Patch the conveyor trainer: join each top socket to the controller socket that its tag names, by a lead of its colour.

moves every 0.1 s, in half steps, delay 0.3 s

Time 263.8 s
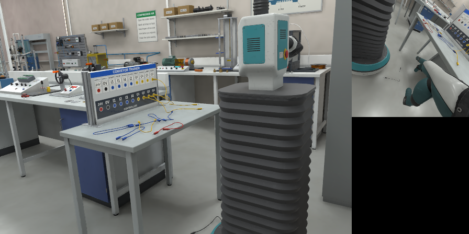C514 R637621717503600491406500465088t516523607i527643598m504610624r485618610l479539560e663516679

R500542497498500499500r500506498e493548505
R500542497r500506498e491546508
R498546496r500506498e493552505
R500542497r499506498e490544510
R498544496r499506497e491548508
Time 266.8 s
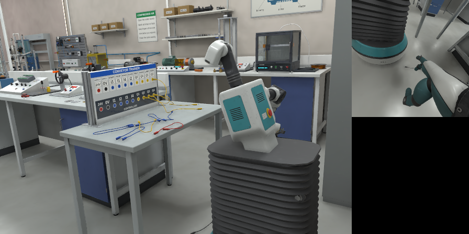C514 R650701709525594476408515464091t516523607i527643597m504615625r483645598l479539560e647586692

R514538486495500493500e459546531
R513530487497500495500e467538525
R509520489497500495500e486530512
R505508491e501518498
hold
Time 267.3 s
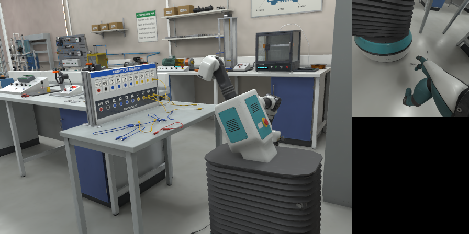C514 R654714706531591472409519463091t516523607i527643597m504615625r483645598l479539560e641599696

hold
hold
R501496496
R502506494e499516502
R505524494498500499500e489534507
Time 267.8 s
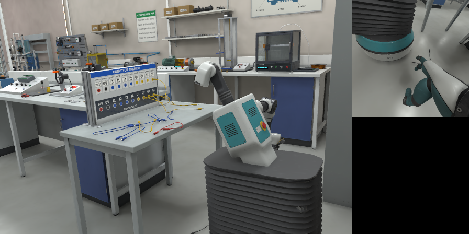C514 R655718705533590470410521462091t516523607i527643597m504615625r483645598l479539560e638603699

R510536490497500495500e483550512
R510536490495500493500e488548508
R509516492e495528503
hold
hold
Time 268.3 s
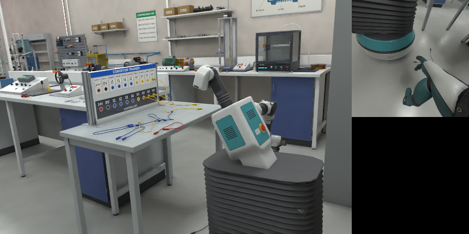C514 R656722704533589470410521462091t516523607i527643597m504615625r483645598l479539560e637608699

hold
hold
R498494496
Ri500499501
Rt501496507i499492509m500499500r500495505
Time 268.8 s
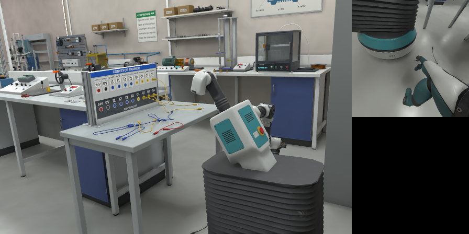C514 R658726703536588468410522462091t516523607i527643597m504615625r483645598l479539560e636611700

Rt501484516i498481518m501496500r502455523
Rt499471516i498473521m502493500r505410507
Rt498470509i498474517m502493501r507407469
Ri499480511r505443449
Rr503482461
Rt500497499
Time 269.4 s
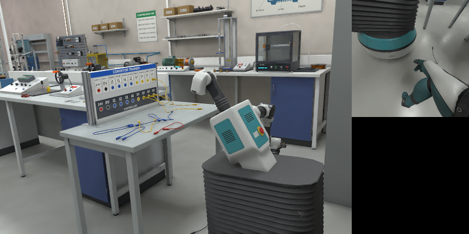C514 R658726703536588468410522462095t517508622i525626614m505611625r484598620l479539560e636611700

Rr500499495
Rr500500498
R500496497503502500500r500500498
R500502500507508498500
R501512506513514497500r500500499
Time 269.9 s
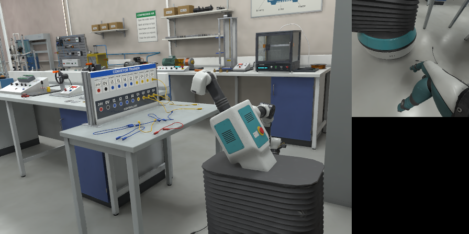C514 R658726703536588468410522462096t515488623i524604625m506606625r490540568l479539560e636611700

R501520508517520498500
R503528513522526498500
R503536515527534496500
R502544520529542495500
R501550521534548496500
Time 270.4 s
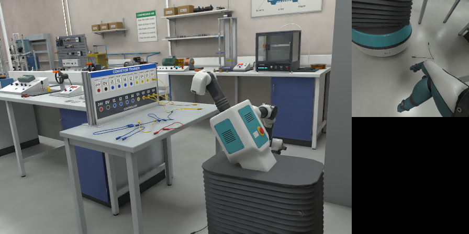C514 R658730705534590472407526473096t515488623i524604625m506606625r490540566l478539560e638612698

R501558521535556498500
R498564519535562498500
R492570517534568499500
R487574513534574499500
R482578506532578502500
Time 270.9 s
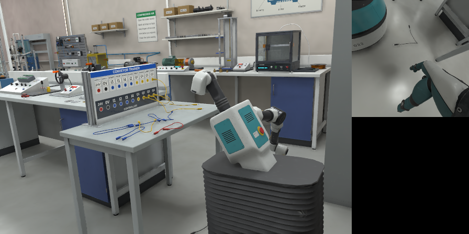C514 R658743711528594483406531517096t515488623i524604625m506606625r490540566l478539560e647618689

R476582498530582504500
R466584491526584506500
R457588480523586506500
R444588470519586508500
R430586459517586508500
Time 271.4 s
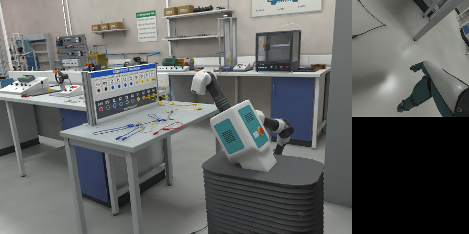C514 R654762713519598492436518575096t515488623i524604625m506606625r490540566l478539560e654634673

R416582451514582511500
R404578443510580510500
R395570439507576511500
R389560436504570508500
R382550433502564507500
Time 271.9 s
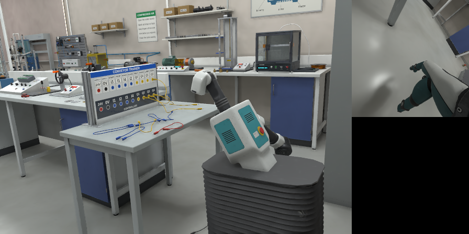C514 R638783705507600496499504600096t515488623i524604625m506606625r490540566l478539560e647657656

R381540435499558507500
R382530436498554506500
R390522439496548505500
R397514443496540505500
R409508450496532502500
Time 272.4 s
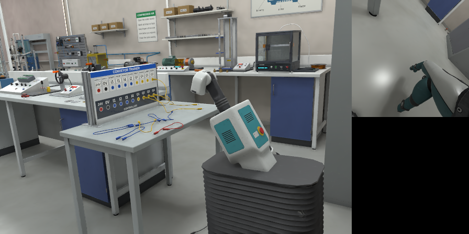C514 R611796690498600497551504586096t515488623i524604625m506606625r490540566l478539560e629675644

R424502457496526502500
R440498467497520500500
R458496476499514502500
R473496486499508502500
hold
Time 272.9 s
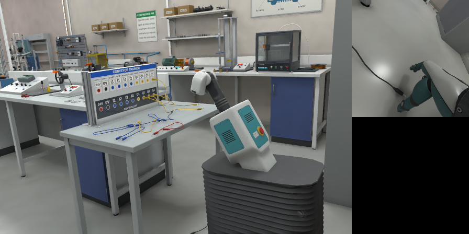C514 R589800677494600495574508567096t515488623i524604625m506606626r490540566l478539560e613683638

hold
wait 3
R502498501
R502500504
hold
R502498501
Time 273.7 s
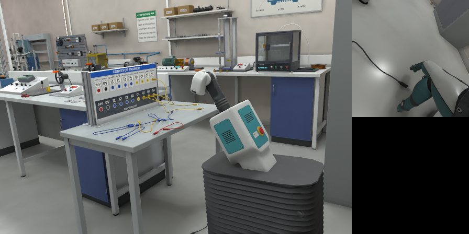C514 R584800675493600494577509563096t515488623i524604625m506606626r490540566l478539560e609684636

hold
hold
R500496500
hold
hold
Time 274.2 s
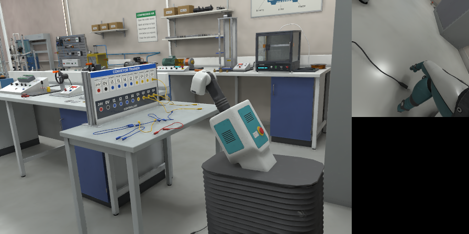C514 R584800675493600494577509563096t515488623i524604625m506606626r490540566l478539560e609684637

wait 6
R500500500t500506502i500497501m500496500
R501502498t500517502i500488501m500488500
R501504498
R501504498i500491499m500489500
R500504500t500507499i500492499m500488500
R501504498t500510500i500490500m500488500
R501504498t500511500i500488500m500488500
R501502498t500511500i500488500m500488500
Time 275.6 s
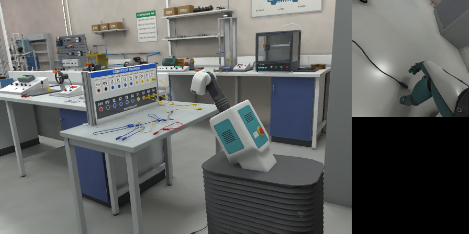C514 R585801675493600494577509563074t515504625i524592626m506594625r490540566l478539560e608684637

R501502498t500509500i500488500m500488500
R503504497t500509500i500488500m500488500
R501504498t500508500i500494500m500494500
R500504500t500504500i500496500m500495500
R501504498t500504499i500497499m500497499
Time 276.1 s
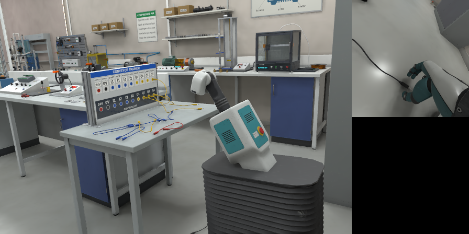C514 R585802675493600494577509563045t515517625i524577626m506577626r490540566l478539560e606685638

R501504498t501514496i499492498m500492497r500501498l500500498
R501504498t500501500i500499500m500499500r500501500l501500500
R501504498i500502501m500502501
R503504497r500500501l500500501
R501502498
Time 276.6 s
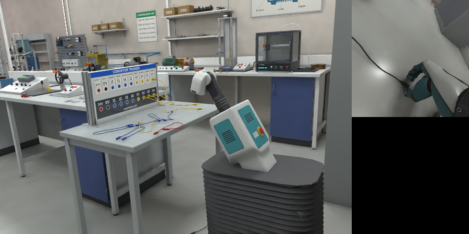C514 R585804675493600494577509563021t516529624i524565625m506565625r490540566l478539559e605685638

R501502498500502500500
R500504500
R501504498
R501504498
R501500498
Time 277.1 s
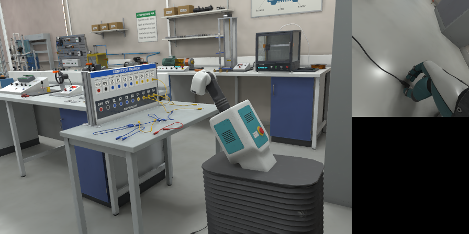C514 R585806674493600494577509563025t515527625i524567626m506567625r490541566l478539559e603685639

hold
hold
hold
R500500500
R500504500
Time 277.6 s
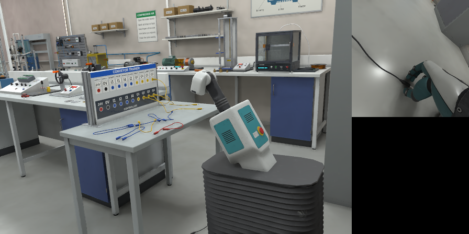C514 R586807674493600494577509563025t515527625i524567626m506567625r490541566l478539559e601685640

R500506500
R501506498
R501506498
R498506499
R500504500
R500502500
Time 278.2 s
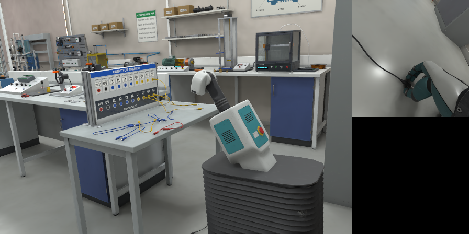C514 R586809674493600494577509563025t515527625i524567626m506567625r490541566l478539559e599686641

R498496499
hold
hold
R500496500
Ri501501500
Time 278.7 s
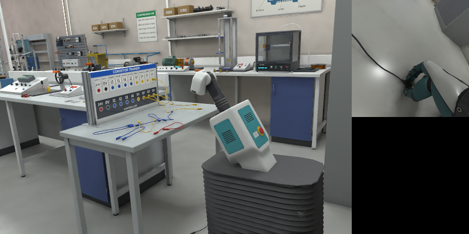C514 R586810674493600495577509563025t515527625i523566625m506567625r490541566l478539559e596686643

hold
Rt500507500i500494500m500495500
Rt500506500i500494500
Rt500506500i499494500m500494500
Rt500506500i500494500m500494500
Ri500494500m500495500
Rt500505500i500494500m500494500
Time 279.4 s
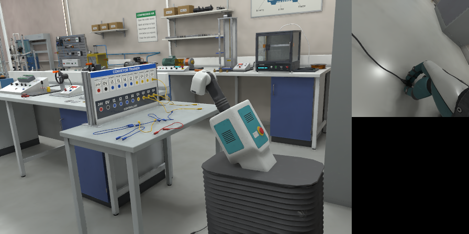C514 R586810674493600494577509563015t515532625i524562626m506563626r490541566l478539559e597686642

Rt500503499i500497499m500499499
Rt501512496i499495498m500496498r500500499l501500499
Rt502520492i498491496m499492496r500500497l501500497
Rt502524490i497489496m499489495
Rr500500497
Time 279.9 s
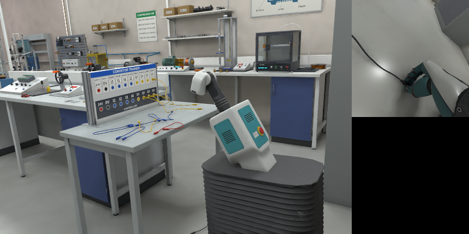C514 R586810674493600494577509563007t515535625i524557626m506558626r490541566l478539559e597686642

Ri497488495r500500497l501500498
Rt503522491l501500498
Rm499489495r500500497l500500498
Rr500500497l500500498
hold
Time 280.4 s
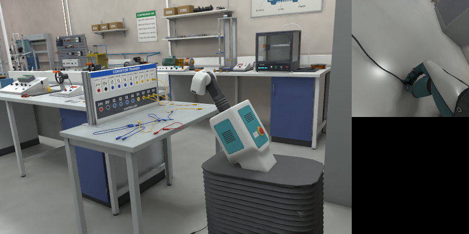C514 R586810674493600494577509563004t515538624i523556626m506557625r490540562l479539556e597686642

Rr500501497l500501498
hold
hold
R500490500r499501499l500501499
R500484500
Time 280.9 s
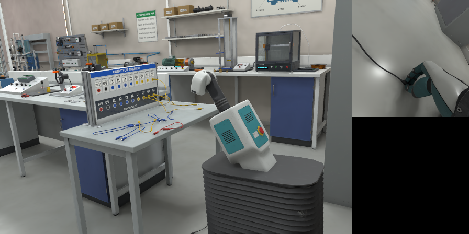C514 R586810674493600494577509563004t515538624i523556625m505556625r490541558l479540553e597686642

R500476500
R500472500r500501499l500501499
R500466500
R500462500
R500460500
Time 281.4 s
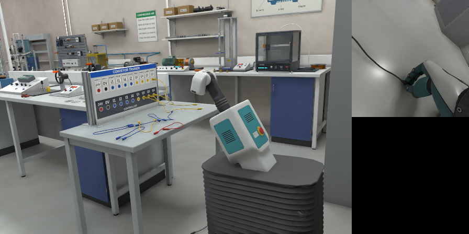C514 R586807674493600494577509563004t515538624i523556625m505556625r490542557l478541552e600686641

R500462500
R500472500
hold
hold
R501498498
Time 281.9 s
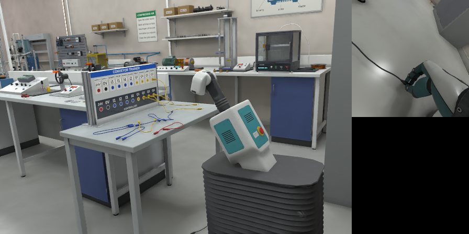C514 R586799674493600494577509563004t515538624i523556625m505556625r490542556l478542551e610684636

hold
R496488502501498498500
R491468505
R484448510503496497500
R480432515504496498500
R476426517505494497500
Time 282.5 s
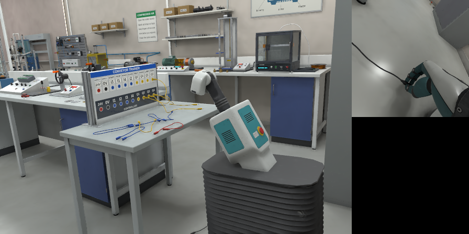C514 R585797674494600494577508563004t515538624i523556625m505556625r490542556l478542551e612683635

R475422516504494495500
R475422516504494495500t502522491r500501500
R475422516503494497500
R476422517503494497500
R476422517503494497500
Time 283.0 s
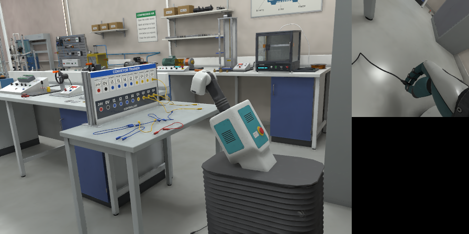C514 R580782678497600497575505566004t515538624i523556625m505556625r490542556l478542551e618681633

R477426515504494495500
R480436512
R485454509504498498500
R492474504
R497490500
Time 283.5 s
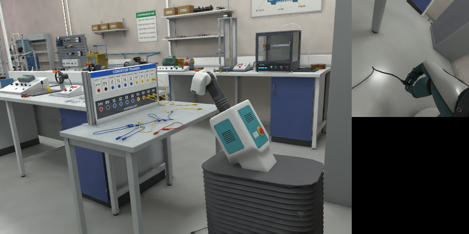C514 R575764681500600499572501570004t515538624i523556625m505556625r490543556l478542551e623679633

hold
hold
hold
hold
R498498499
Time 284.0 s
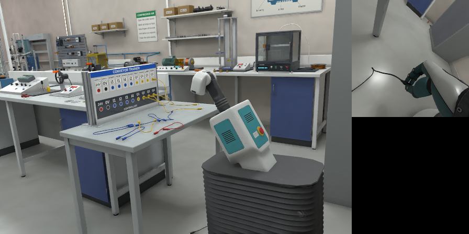C514 R573760682500600500571500570004t515538624i523556625m505556625r490543556l478542551e623679633

hold
hold
R500496500
hold
hold
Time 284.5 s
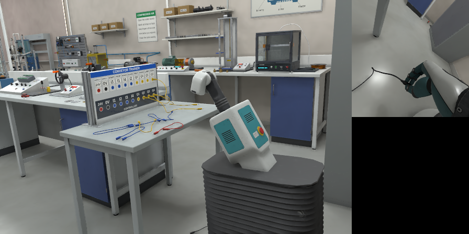C514 R573760682500600500571500570004t515538624i523556625m505556625r490543556l478542551e623679633

R500494500
R497490500e497494503
R496482502e497486500
R496474502e496476499
R499466502e496468499
R500460500502500501500e497460497
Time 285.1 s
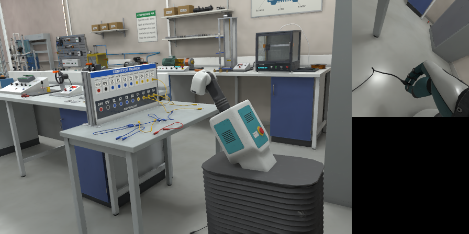C514 R573760683500600500571500570004t515538624i523556625m505556625r490543556l478542551e623679633

R498452499e495452496
R498446499e495448496
R500440500e497444497
R500438500e498444499
R500442500e497446497
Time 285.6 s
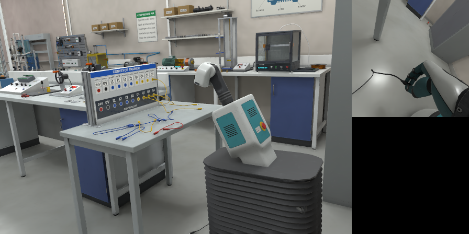C514 R572752683499600501571500570004t515538624i523556625m505556625r490543556l478542551e622671632

R500448500e495448496
R501452498t501522491e495448496
R501452498e495448496
R498450499e497448497
R498452499e496448499
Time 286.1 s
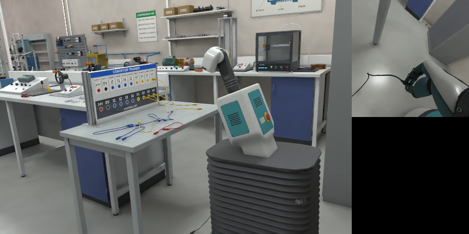C514 R572738684499600501571500570004t515538624i523556625m505556625r490543556l478542551e622658631

R498450499e497448497
R501452498e497448497
R501454498e497448497
R501454498e496448499
R501450498e498448499
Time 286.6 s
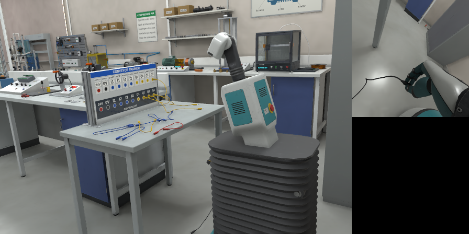C514 R572727684499600501571500570004t514538624i523556625m505556625r490543556l478542551e621646630

R501450498e498448499
R501450498e498448499
R501454498e496448499
R501450498e498448499
R500450497e498448499
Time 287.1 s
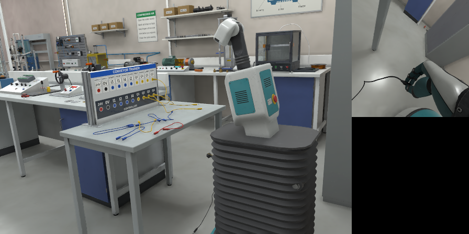C514 R572716683499600501571500570004t514538624i523556625m505556625r490543556l478542551e620634630

R500450497e498448499
R501454498e497450500
R501452498e499450502
R501450498e500450500
R500450497e500450500
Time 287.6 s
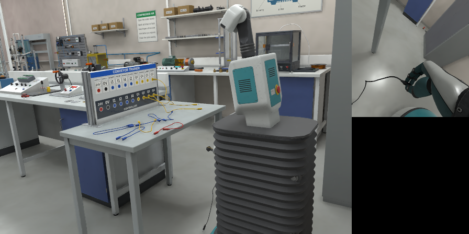C514 R572705683499600501571500570004t514538624i523556625m505556625r490543556l478542551e619622629

R501452498e499450502
R501452498e499450502
R501448498e500450500
R500450497e499450502
R501452498498500499500e499450502
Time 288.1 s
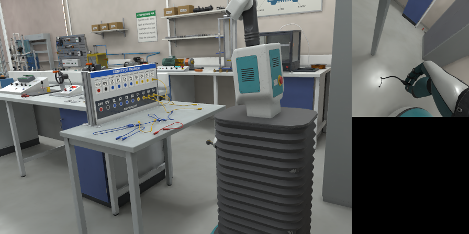C514 R572695683499600501571500570004t514538624i523556625m505556625r490543556l478542551e618610629

R501452498e499452502
R500452500e499452502
R501452498e500452500
R500452497e498450499
R500450497e500450500
